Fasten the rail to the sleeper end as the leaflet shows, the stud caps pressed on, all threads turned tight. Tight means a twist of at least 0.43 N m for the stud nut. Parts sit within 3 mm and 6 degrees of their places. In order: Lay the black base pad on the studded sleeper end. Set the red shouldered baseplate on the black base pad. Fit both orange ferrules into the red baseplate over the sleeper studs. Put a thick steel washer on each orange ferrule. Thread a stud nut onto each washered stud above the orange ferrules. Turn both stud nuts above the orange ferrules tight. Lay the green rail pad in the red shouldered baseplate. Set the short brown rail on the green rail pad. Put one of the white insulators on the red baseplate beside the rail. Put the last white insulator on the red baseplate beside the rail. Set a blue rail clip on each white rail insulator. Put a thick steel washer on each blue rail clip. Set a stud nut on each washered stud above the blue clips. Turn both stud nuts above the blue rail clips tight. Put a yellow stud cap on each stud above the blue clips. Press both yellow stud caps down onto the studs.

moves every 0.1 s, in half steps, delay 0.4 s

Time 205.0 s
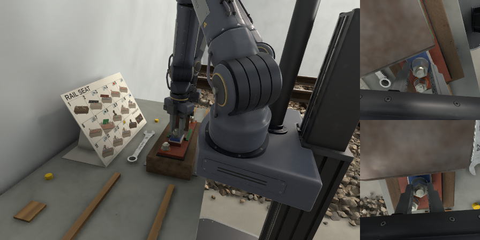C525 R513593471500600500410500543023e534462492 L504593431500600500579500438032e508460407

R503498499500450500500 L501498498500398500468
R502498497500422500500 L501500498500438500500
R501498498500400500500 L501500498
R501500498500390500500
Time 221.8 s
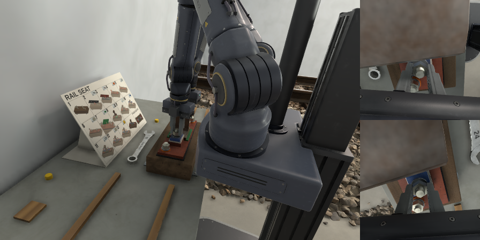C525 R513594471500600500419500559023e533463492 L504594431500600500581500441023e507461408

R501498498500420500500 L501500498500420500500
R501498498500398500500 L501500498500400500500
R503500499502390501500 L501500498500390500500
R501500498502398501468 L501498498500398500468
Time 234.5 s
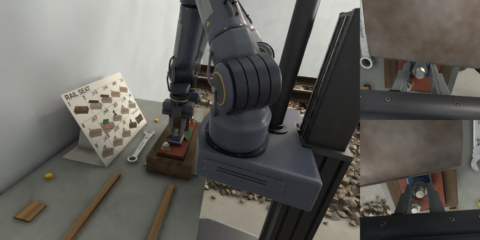C525 R513594471500600500404500529024e534465496 L504595431500600500600500501032e513461410

R499500497500548500500 L501500498500508500500
R499500497500560500500 L501500498500526500500
R499500497500558500510 L501500498500550500500
R499500497500536500509 L501500498500578500500
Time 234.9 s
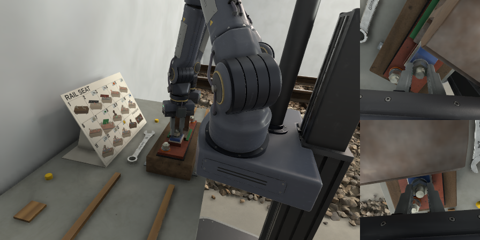C525 R513594471500600500406500535023e534464496 L504594431500600500596500529023e515461412

R499500497500508500500 L501500498500600500500
R499500497502476501500 L501500498502610501500
R501500498502450501500 L501500498502602501510
R504498498500422500500 L499500497500564500509
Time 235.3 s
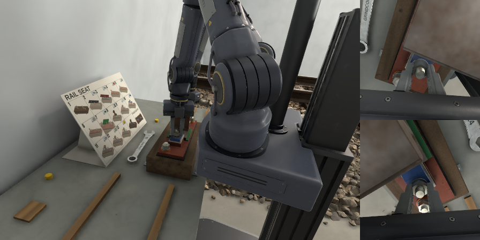C525 R513594471500600500425500566023e533463493 L504595431500600500600500495023e512461410

R504498498500402500500 L499500497500518500500
R501498498500390500500 L499500497500476500500
R499498497500396500468 L501500498500448500500
R501498498500436500500 L501498498500420500500
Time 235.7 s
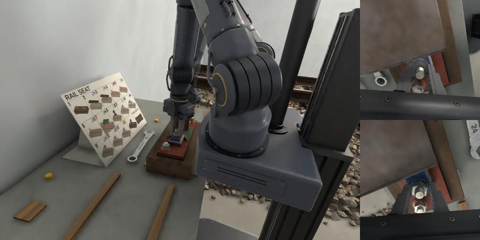C525 R513595471500600500408500538032e533464495 L504595431500600500575500434023e506461407

L503498499500398500500e534498517
L502500497500392500500
R501500498502504501500e500504504 L501500498500398500468
R501500498500524500500e499502502 L499498497500436500500
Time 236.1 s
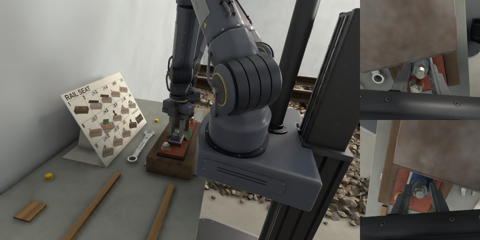C525 R513594471500600500404500472025e535466499 L504595431500600500593500462032e509461409

R501500498500550500500 L501498498
R501500498500580500500
R501500498500600500500 L501500498500506500500
R501500498500610500500 L501500498500526500500
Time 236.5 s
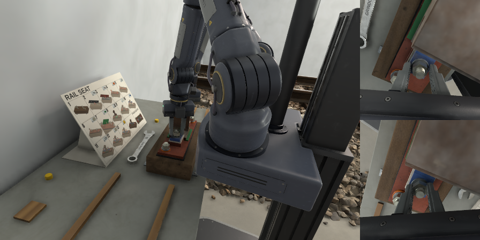C525 R513594471500600500402500478023e535466499 L504595431500600500596500528032e515461412

R501500498500604500510 L501500498500550500500
R501500498500564500509 L501500498500578500500
R501500498500518500500 L501500498500600500500
R501500498500478500500 L501500498502610501500
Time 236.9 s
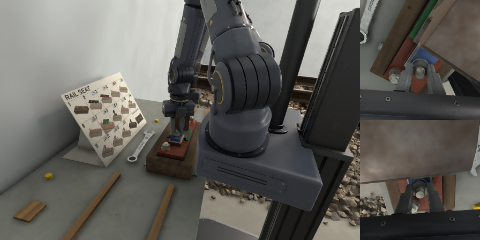C525 R513595471500600500410500543023e533464495 L504595431500600500598500522023e515461411

R501498498500448500500 L501500498502604501510
R501498498500420500500 L501500498500564500509
R501498498500400500500 L501500498500518500500
R501500498502392501500 L501500498500476500500
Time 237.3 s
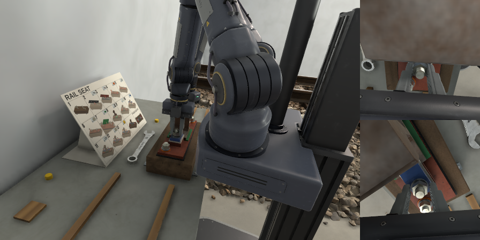C525 R513595471500600500421500561033e532463493 L504595431500600500590500456023e509461409

R501500498502398501468 L501500498500448500500
R502498497500436500500e507510516 L501500498500420500500
R501498498 L501498498502400501500
L501498498500392500500
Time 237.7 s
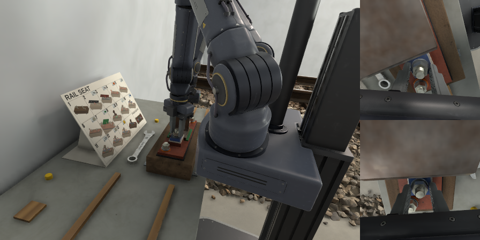C525 R513595471500600500400500499032e534465497 L504595431500600500579500438032e507461408

R501498498502506501500 L502498497500398500468
R501498498500526500500 L501500498500436500500
R501498498500550500500
R501498498500578500500
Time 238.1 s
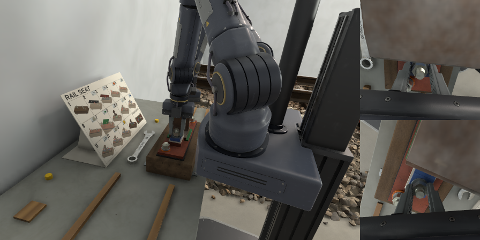C525 R513595471500600500404500471023e535466499 L504595431500600500600500501032e512461410

R501498498500598500500 L501500498500506500500
R501498498500608500500 L501500498500526500500
R501498498500604500510 L501500498500550500500
R501498498500564500509 L501500498500578500500e482500491
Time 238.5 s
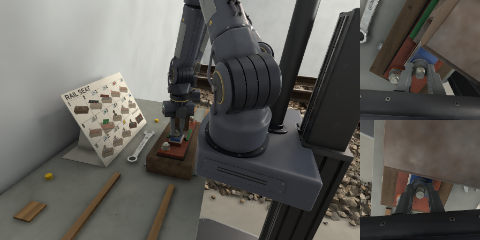C525 R513595471500600500400500505023e534465497 L504595431500600500596500529023e515461411

R501498498500518500500 L501500498500600500500
R501498498500478500500 L501500498500610500500
R501498498500450500500 L501500498500602500510
R501500498500420500500 L501500498500562500509
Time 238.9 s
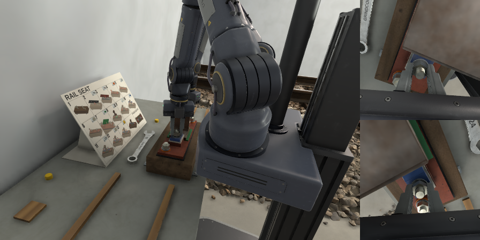C525 R513595471500600500425500566023e532463493 L504595431500600500600500495023e512461410

R501500498502400501500 L501500498500516500500
R501500498502390501500 L501500498500476500500
R502498497500398500468 L501500498500448500500
R501498498500434500500 L501498498500420500500
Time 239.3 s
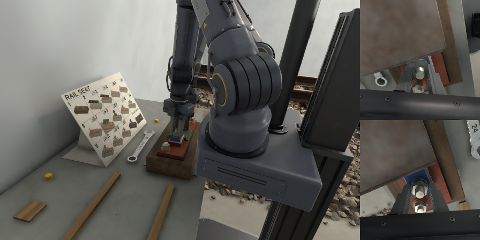C525 R513595471500600500408500538032e533464495 L504595431500600500575500434023e507461408

L501498498500400500500
L502498497500390500500
R501498498500506500500 L501500498500396500468
R501498498500526500500 L501500498500438500500
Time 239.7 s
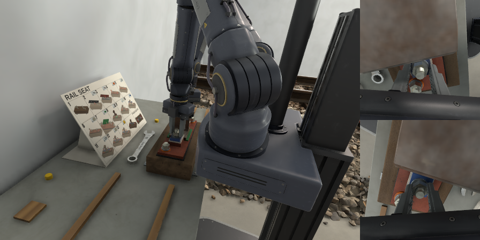C525 R513595471500600500404500473024e535466499 L504595431500600500592500461032e509461409

R501498498500550500500e497498498
R501498498500578500500
R501498498500600500500 L502500497500506500500
R501498498500612500500 L502500497500526500500
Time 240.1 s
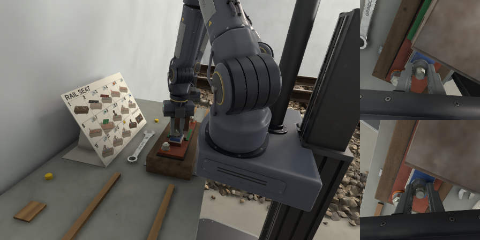C525 R513595471500600500402500478023e535466498 L504595431500600500596500528023e515461411

R501498498500606500500 L502500497500550500500
R501498498500566500500 L502500497500580500500
R501498498500524500500 L502500497500600500500
L500500496500610500500e472502488
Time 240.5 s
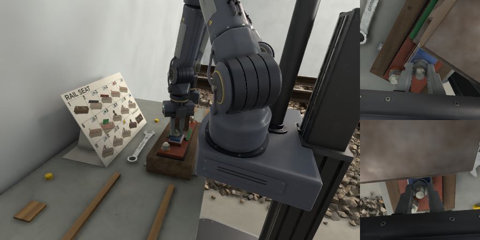C525 R513595471500600500410500543023e533464495 L504595431500600500597500522023e514461411

L500500496500606500500
L499500497500568500500
hold
hold
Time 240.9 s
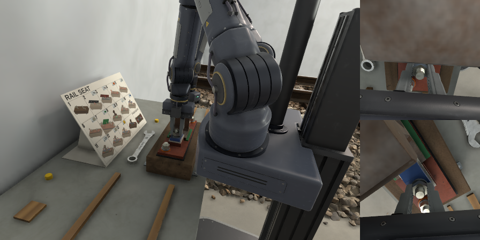C525 R513595471500600500426500568023e532463493 L504595431500600500590500457023e509461409

hold
R501498498500498500510 L499500497500498500510
R501498498500492500509 L499500497500492500509
R501498498500474500500 L499500497500472500500
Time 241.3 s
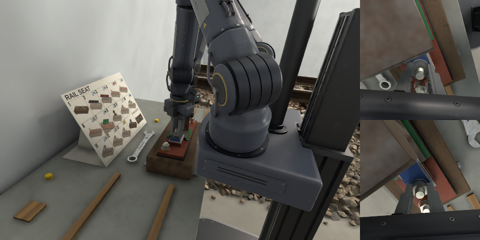C525 R513595471500600500426500568023e532463493 L504595431500600500573500432023e507461408

R501498498500450500500 L499500497500448500500
R501498498502422501500 L499500497500422500500
R502500497502400501500 L501498498500400500500
R502500497500392500500 L501498498500392500500
R501500498500400500468 L501498498500400500468
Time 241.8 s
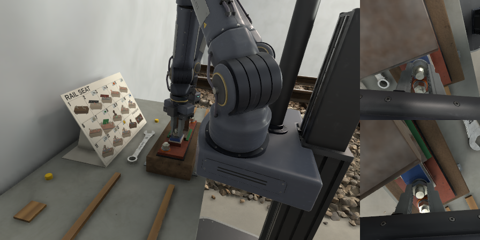C525 R513595471500600500418500558032e533464495 L504595431500600500581500442030e508461409

R501498498500436500500 L501500498500438500500
Re502506508
hold
R501498498502506501500 L501500498500506500500
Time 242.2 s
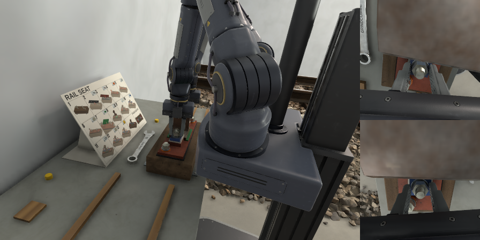C525 R513595471500600500400500490027e534466498 L504595431500600500600500510027e514461411

R501498498502526501500 L501500498500526500500
R501498498500550500500 L501500498500550500500
R501498498500578500500 L501500498500578500500
R501498498500598500500 L501500498500598500500
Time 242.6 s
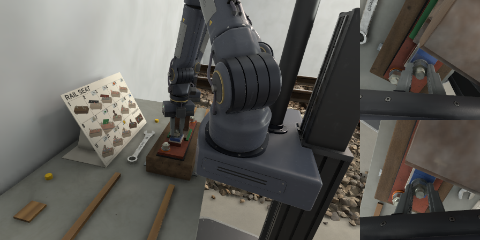C525 R513595471500600500404500472023e535466499 L504595431500600500596500527023e515461412

R501498498500608500500 L501500498500606500500
R501498498500602500510 L501500498500600500510
R501498498500564500509 L501500498502562501509
R501498498500518500500 L499500497502518501500
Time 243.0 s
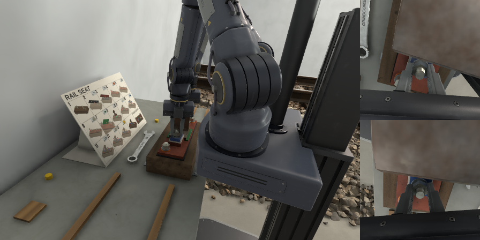C525 R513595471500600500401500515023e533465496 L504595431500600500599500484023e511461410

R501498498500478500500 L499500497500476500500
R501498498500448500500 L501500498500448500500
R501500498500420500500 L503498499500420500500
R501500498500400500500e512514526 L503498499500400500500
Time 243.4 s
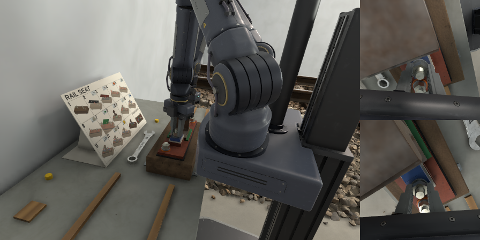C525 R513595471500600500426500567023e532464493 L504595431500600500574500433023e507461408

R502500497500392500500 L501498498500392500500
R501498498500398500468 L501498498500398500468
R501498498500434500500 L501498498500436500500
hold
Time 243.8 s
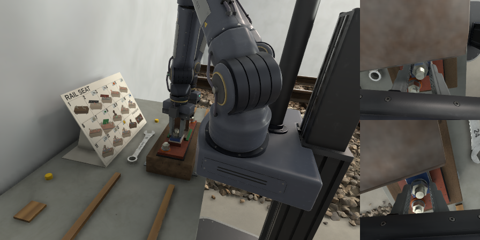C525 R513595471500600500404500529032e534465497 L504595431500600500596500471032e511461410

L500500496
R502498497502506501500 L502500497501506498500
R502498497502526501500 L502500497500526500500
R502498497500550500500 L502500497500550500500
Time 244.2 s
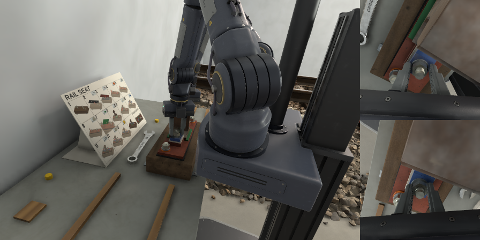C525 R513595471500600500404500471023e535467500 L504595431500600500596500529027e515461412

R502498497500580500500 L502500497500578500500e480502495
R502498497500600500500 L502500497500600500500
R502498497498610499500 L500500496500610500500
R501498498500604500510 L499500497500604500510
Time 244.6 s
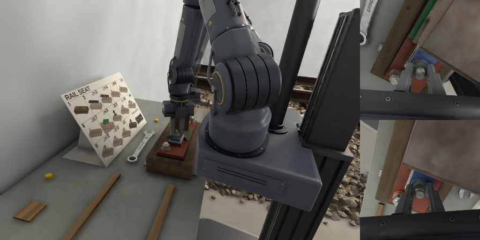C525 R513595471500600500401500483023e534466498 L504595431500600500599500517023e513461411

R501498498500566500509 L499500497500566500509
R501498498500518500500 L499500497500516500500
R501498498500478500500 L499500497500476500500
R501498498500448500500 L499500497500448500500
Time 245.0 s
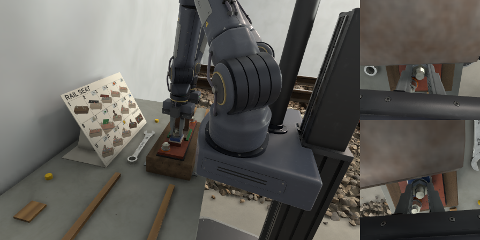C525 R513595471500600500415500552023e532464494 L504595431500600500585500448023e508461409

R499500497500420500500 L501500498500420500500
R501500498500402500500e510514525 L503498499500400500500
R501500498500392500500 L501498498500390500500
R501498498500396500468 L501498498500396500468
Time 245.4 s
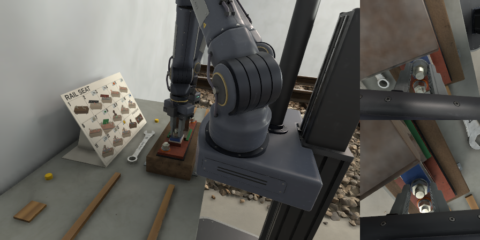C525 R513595471500600500418500557033e533464495 L504595431500600500582500443032e508461409

R502498497502434501500 L501500498502436501500
hold
L501500498500500500500
R502498497500506500500 L501500498500506500500
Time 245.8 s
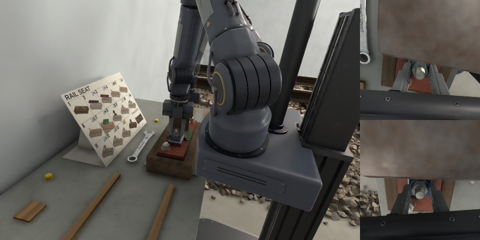C525 R513595471500600500401500490027e535467499 L504595431500600500599500511026e514461411

R501498498500526500500 L501500498500526500500
R501498498500550500500 L501500498500552500500
R501498498500580500500 L501500498500580500500
R501498498500600500500 L501500498500600500500e473502490
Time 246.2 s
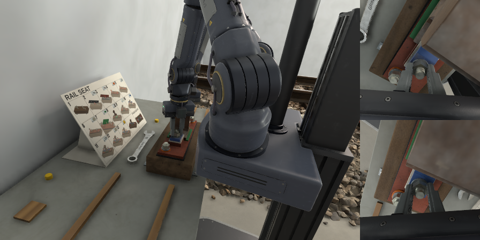C525 R513595471500600500404500471023e534467499 L504595431500600500596500529023e515461412

R501498498499610502500 L501500498500610500500
R501498498499602502510 L501500498500602500510
R501498498500566500509 L501500498500566500509
R501498498500520500500 L501500498500518500500
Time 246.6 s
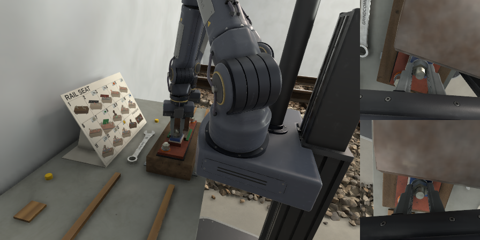C525 R513595471500600500401500515023e533465496 L504595431500600500599500485023e511461410

R501498498500478500500 L501500498500476500500
R501500498500448500500 L501500498500448500500
R501500498500420500500 L501498498500420500500
R501498498500402500500 L501498498500400500500
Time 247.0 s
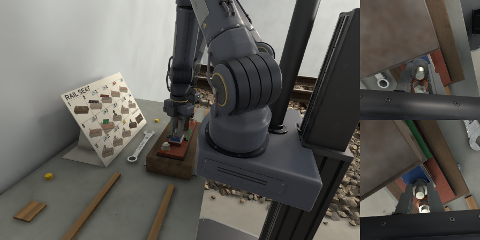C525 R513595471500600500425500566029e532464494 L504595431500600500574500433023e507461408

R502498497500390500500 L501500498500388500500
R501500498500396500468 L501500498500398500468
R501500498500436500500 L501498498500438500500
hold
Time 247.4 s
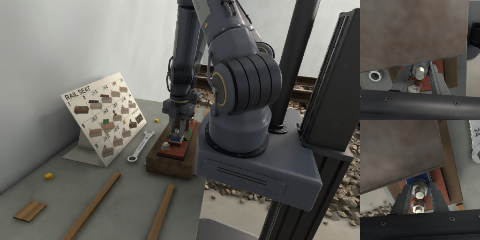C525 R513595471500600500404500529032e534465497 L504595431500600500596500471032e511461410

hold
R502498497500506500500 L501498498502506501500
R502498497500526500500e500500500 L501498498502526501500
R502498497500550500500 L501498498500552500500
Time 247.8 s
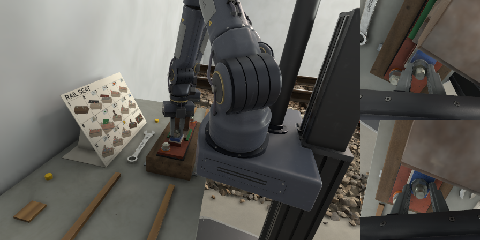C525 R513595471500600500404500471025e534467499 L504595431500600500596500529023e515461412

R502498497500580500500 L501498498500580500500
R502498497500600500500 L501498498500600500500e474500489
R502498497500608500500 L501498498500608500500
R501498498500606500500e492492483 L501498498500604500500
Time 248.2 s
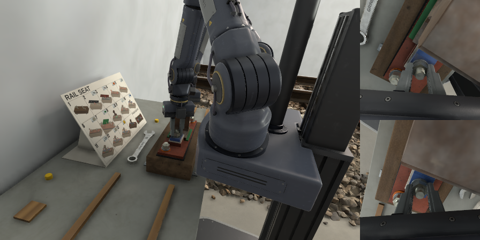C525 R513595471500600500401500483023e534466499 L504595431500600500598500517023e513461411

R499498497500566500500 L501498498501564498500
L501498498501524498500
hold
hold
